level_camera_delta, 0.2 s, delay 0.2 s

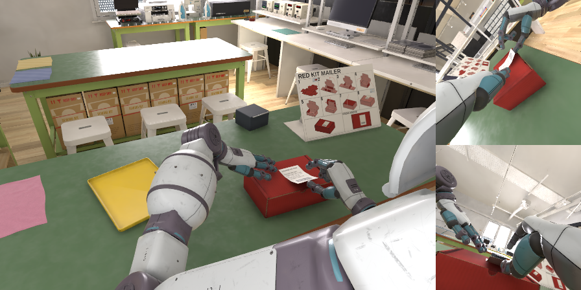R 284 562 727, -42 47 78, -5 -87 49, 17, tips 21 32 153, 23 85 155, 9 54 93. L 66 617 763, -1 97 25, -91 9 -39, 35, tips 72 -128 91, 38 -177 120, 6 -190 126. Base. Camera 685, 0 53 85, 100 1 0

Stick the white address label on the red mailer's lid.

R498496507500500500500t500500500i500499500m500500500 L488525496500500500499t500500500i500500500m500500500 B500500500
